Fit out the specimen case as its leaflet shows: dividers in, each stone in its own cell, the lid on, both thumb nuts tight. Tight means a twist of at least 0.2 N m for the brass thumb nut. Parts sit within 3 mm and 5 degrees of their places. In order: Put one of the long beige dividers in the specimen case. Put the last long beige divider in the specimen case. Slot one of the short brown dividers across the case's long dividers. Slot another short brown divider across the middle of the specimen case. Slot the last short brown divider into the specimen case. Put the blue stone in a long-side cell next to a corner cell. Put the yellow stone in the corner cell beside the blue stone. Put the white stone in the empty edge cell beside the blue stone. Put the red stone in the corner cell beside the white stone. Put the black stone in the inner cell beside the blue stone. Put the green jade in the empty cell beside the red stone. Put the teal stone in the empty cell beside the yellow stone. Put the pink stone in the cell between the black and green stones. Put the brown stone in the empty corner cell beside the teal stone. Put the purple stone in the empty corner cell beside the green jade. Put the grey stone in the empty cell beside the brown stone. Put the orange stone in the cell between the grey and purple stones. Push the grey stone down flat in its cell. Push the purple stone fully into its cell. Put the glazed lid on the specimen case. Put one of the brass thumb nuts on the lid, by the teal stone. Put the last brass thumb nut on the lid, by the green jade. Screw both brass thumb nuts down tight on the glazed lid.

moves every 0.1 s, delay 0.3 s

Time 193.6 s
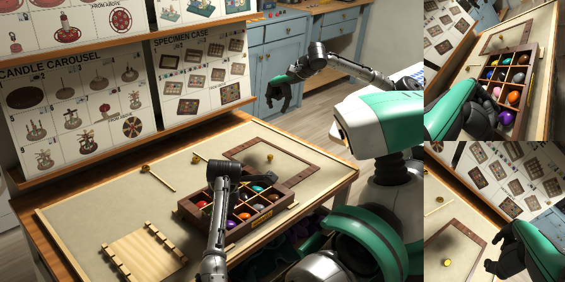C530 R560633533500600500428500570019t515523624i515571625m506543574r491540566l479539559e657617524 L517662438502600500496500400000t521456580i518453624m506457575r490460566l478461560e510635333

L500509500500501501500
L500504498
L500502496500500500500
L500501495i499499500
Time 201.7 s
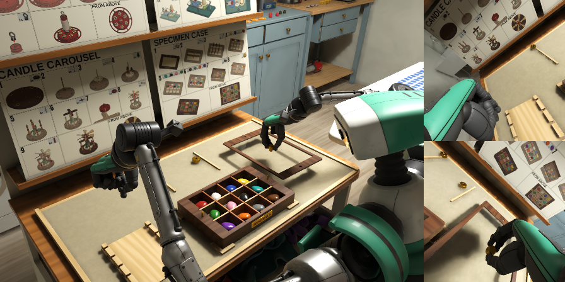C530 R556657517502600500427501569010t516534624i524561625m506557625r490541558l479539553e654622526 L455632417500600500572500430000t521456580i518452625m506457575r490460566l478461560e507629338

R484496467500476500500e486498500
R484498466500477500500r499502499l500501499e484499500
R484500466499477500500e481500499
R483499467499477500500
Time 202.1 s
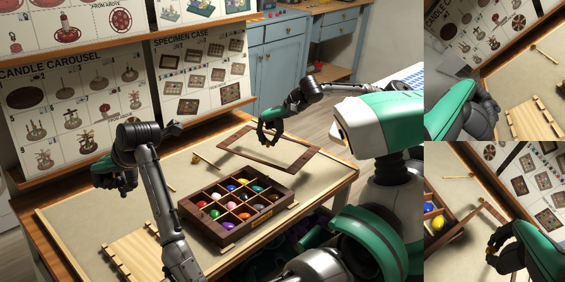C530 R550651506502600502409501542010t516534624i524561625m506557625r490542556l478541551e649620526 L455632417500600500572500430000t521456580i518452625m506457575r490460566l478461560e507629338

R484499467500477500500
R484499466500477501500
R484499466500476501500
R484499466500477500500
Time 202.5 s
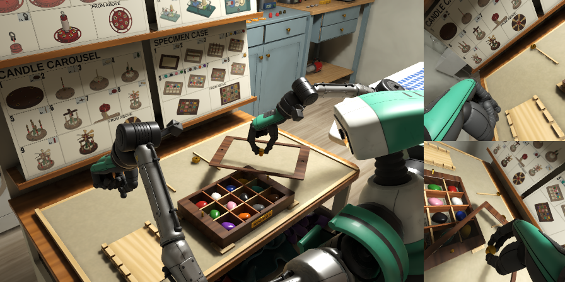C530 R542651493502600501400502510010t516534624i524561625m506557625r490543556l478542551e640620526 L455632417500600500572500430000t521456580i518452625m506457575r490460566l478461560e507629338

R484499466499477500500e472500493
R484499467499477500500
R484499467500477500500
R484500467500477500500
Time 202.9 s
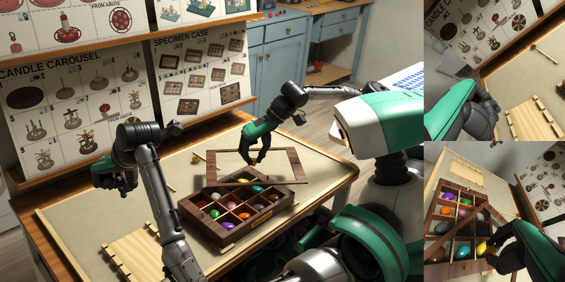C530 R536651481501600502402502480010t516534624i524561625m506557625r489543556l478542551e632621525 L455632417500600500572500430000t521456580i518452625m506457575r490460566l478461560e507629338

R485502469499479501500
R487503474499481501500
R491504481500486500500t499522491m499490495
R494505488500490500500
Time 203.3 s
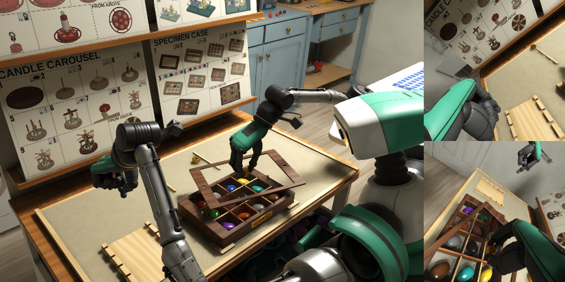C530 R528652465501600502416502445010t516534624i524561625m506557625r489543556l478542551e615624520 L455632417500600500572500430000t521456580i518452625m506457575r490460566l478461560e507629338

R498504494
hold
hold
hold
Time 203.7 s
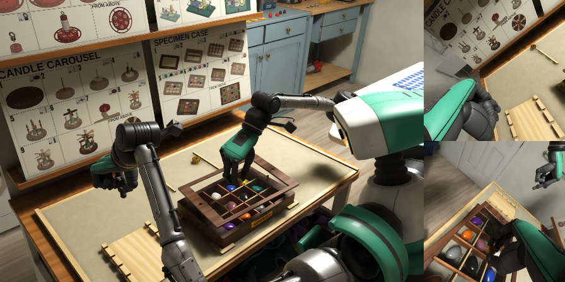C530 R524654458501600502427502431010t516534624i524561625m505557625r489543556l478542551e609626517 L455632417500600500572500430000t521456580i518452625m506457575r490460566l478461560e507629338

hold
hold
hold
hold
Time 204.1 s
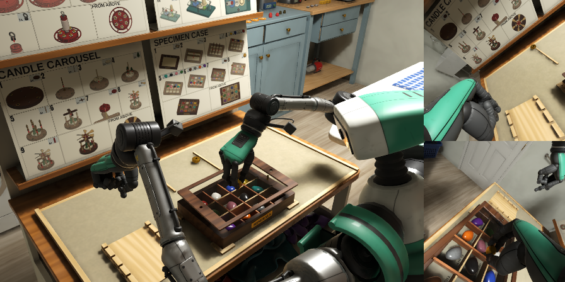C530 R524654458501600501428501431010t515534624i524561625m505557625r489543556l478542551e609626517 L455632417500600500572500430000t521456580i518452625m506457575r490460566l478461560e507629338

hold
R501503502499496502500
R501506503497493504500
R501505502497494503500e504507504
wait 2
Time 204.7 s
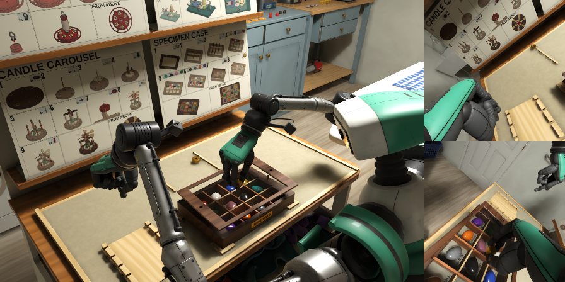C530 R524655458499600500431499428010t515534624i524561625m505557625r489543556l478542551e610629518 L455632416500600500572500430000t521456580i518452625m506457575r490460566l478461560e507629338

hold
hold
hold
R500499500500501500500
